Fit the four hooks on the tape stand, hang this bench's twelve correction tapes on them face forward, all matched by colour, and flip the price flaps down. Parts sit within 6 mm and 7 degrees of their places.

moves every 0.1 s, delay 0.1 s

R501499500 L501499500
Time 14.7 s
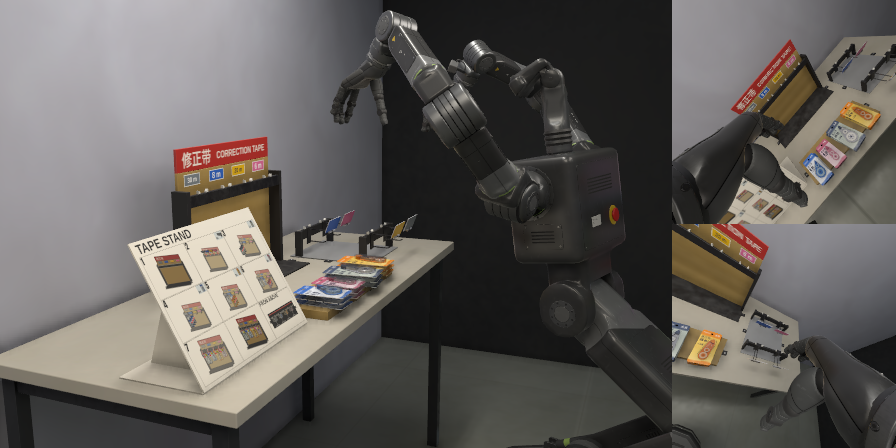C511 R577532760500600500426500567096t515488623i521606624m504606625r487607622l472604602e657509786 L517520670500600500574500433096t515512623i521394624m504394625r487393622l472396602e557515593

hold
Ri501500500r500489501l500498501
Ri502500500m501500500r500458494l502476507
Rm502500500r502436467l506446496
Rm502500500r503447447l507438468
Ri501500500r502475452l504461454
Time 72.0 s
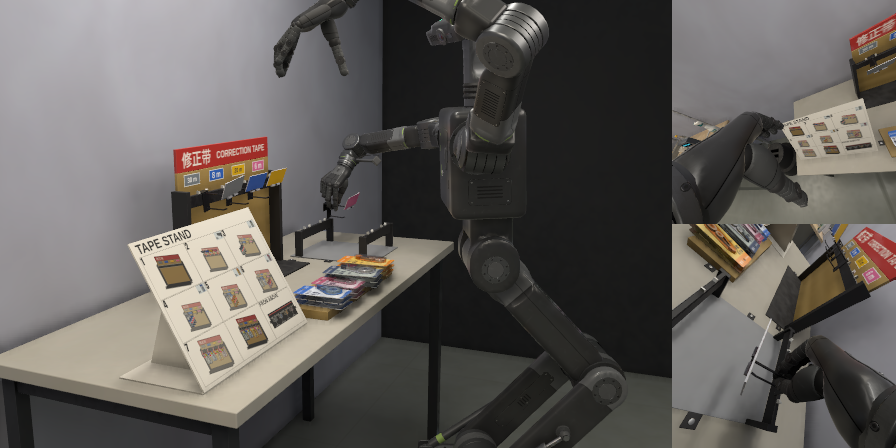C511 R503597840485598510445501416000t515543623i524549625m506549624r490540563l479539557e583535818 L490493594500600500600500495096t515512623i521394624m504394625r487393622l472396602e575482561

R519453468r500500497l501500497e538472497
R509457461t501511496r500500497
R500461456499501499500m499494497r500500497l500500498
R492466452l500500498
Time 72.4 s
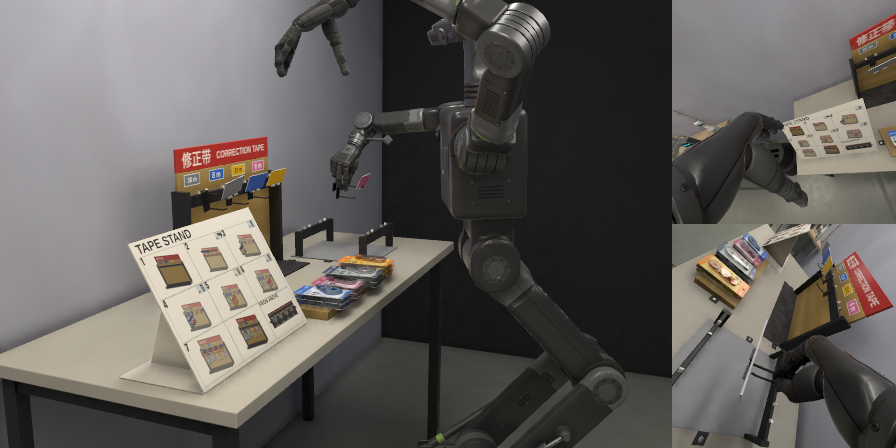C511 R508579825486598510445501416000t515542623i524549625m507549625r491540560l480539554e596525816 L490493594500600500600500495096t515512623i521394624m504394625r487393622l472396602e575482561

R486469449499501500500r500501497
R482472449l500501499
R480474448500501500500l500501499
R480475449r499501499
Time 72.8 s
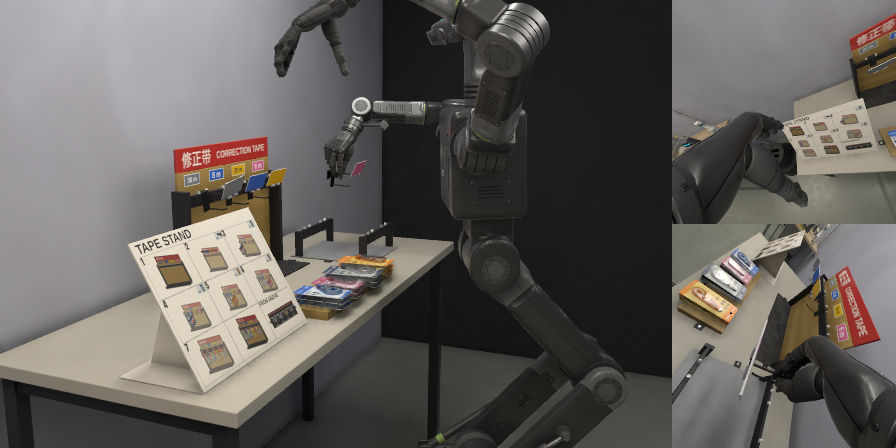C511 R502568805486599510444501417000t515543623i524549625m506549625r491541557l479540552e595526817 L490493594500600500600500495096t515512623i521394624m504394625r487393622l472396602e575482561

R479474448499501500500l500501499
R477475451499501500500r499501499
R474478453r500501499
R465484458l500501500
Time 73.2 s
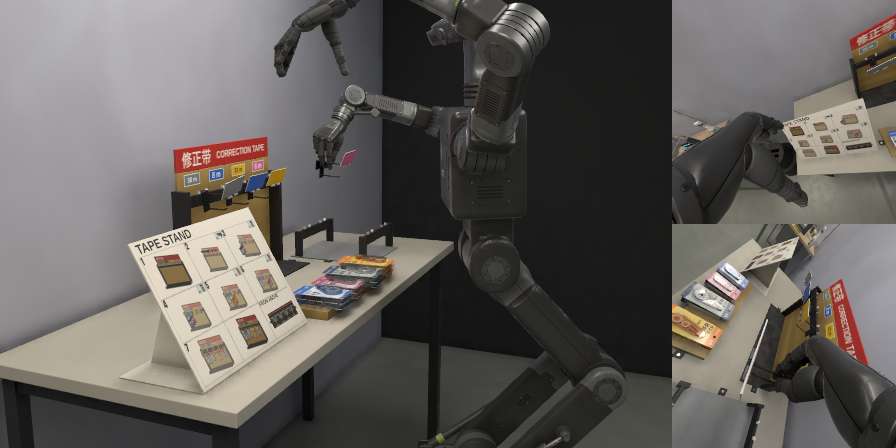C511 R493558785486599510443501418000t515543623i524549625m506549625r490542556l478541551e581534818 L490493594500600500600500495096t515512623i521394624m504394625r487393622l472396602e575482561

R455490466r500501499
R446499477
R444506487500501500500
R449509494
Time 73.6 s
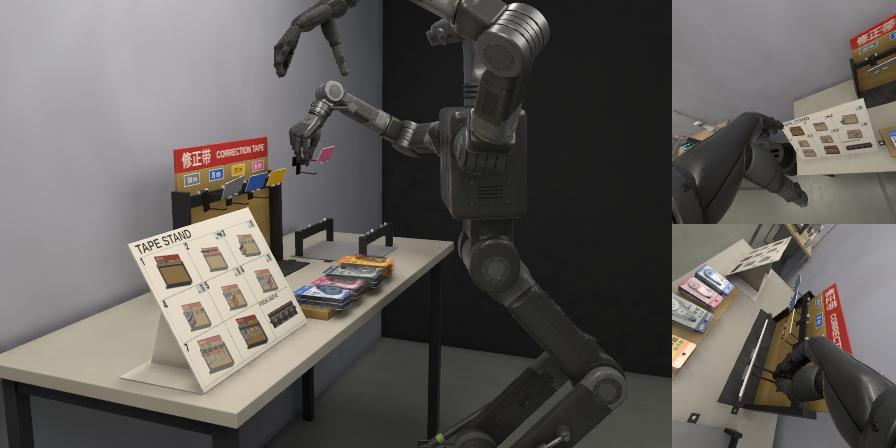C511 R473557775487599509443500418000t515543623i524549625m506549625r490543556l478542551e555545812 L490493594500600500600500495096t515512623i521394624m504394625r487393622l472396602e575482561

R459508498
R472505499
R483504500e488499494
R491501501
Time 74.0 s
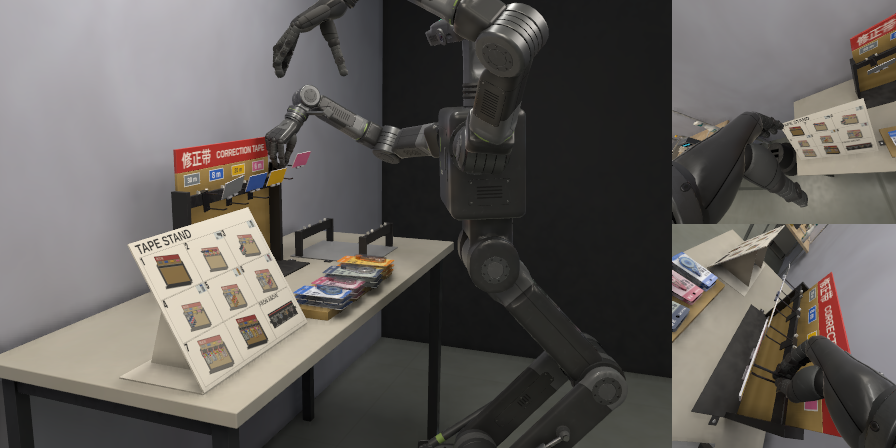C511 R460559774487599510442500418000t515543623i524549625m506549625r490543556l478542551e543546806 L489494594500600500600500495096t515512623i521394624m504394625r487393622l472396602e575483561

R496500501
hold
hold
hold
hold
